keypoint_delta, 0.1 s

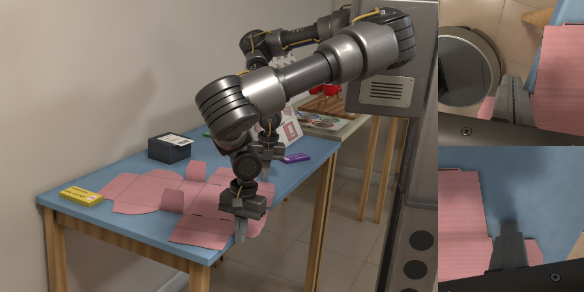R 184 615 1484, 0 100 0, 100 0 -4, 0. L 86 622 1089, 0 100 0, -90 0 44, 0. Base. Camera 629, 2 33 95, 100 -5 0

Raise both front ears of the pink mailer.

R499503494494500500503500500 L502504506494500502503500498 B500500500
